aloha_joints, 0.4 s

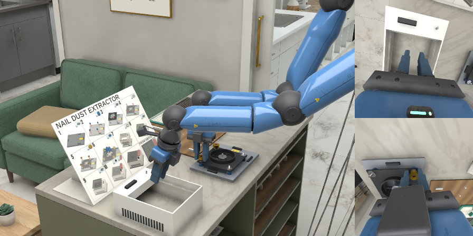R joints -1 16 81 0 -97 -57, 537 -206 54, 0 0 -100, 85 -52 0, 22. L joints -13 45 45 9 -74 152, 717 34 130, 23 -20 -95, -64 -77 1, 24. Torso joints 829. Base. Camera 803 1247 864, -11 -91 -40, -99 13 -2
[-0.229, 0.785, 0.778, 0.150, -1.284, 2.655, 0.25, -0.020, 0.282, 1.411, 0.001, -1.692, -1.002, 0.24, 0.829, 0.000, 0.000, 0.000]

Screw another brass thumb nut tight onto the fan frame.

[-0.229, 0.784, 0.778, 0.150, -1.284, 2.655, 0.25, -0.020, 0.281, 1.411, 0.000, -1.691, -0.113, 0.12, 0.829, 0.000, 0.000, 0.000]
